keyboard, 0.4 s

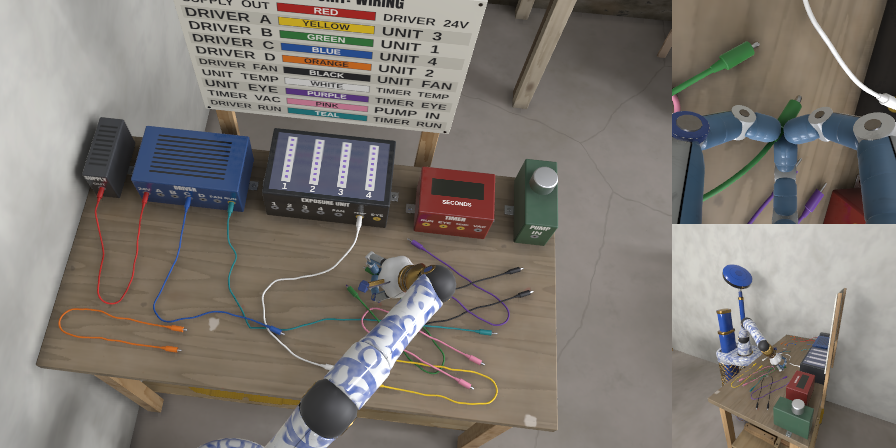R 96 1436 535, -41 82 40, 32 -28 91, 4, tips 0 -12 132, 8 5 132, -8 6 132. Base. Camera 1478, 0 91 42, 100 0 0

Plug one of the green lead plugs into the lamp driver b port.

> r2 x4
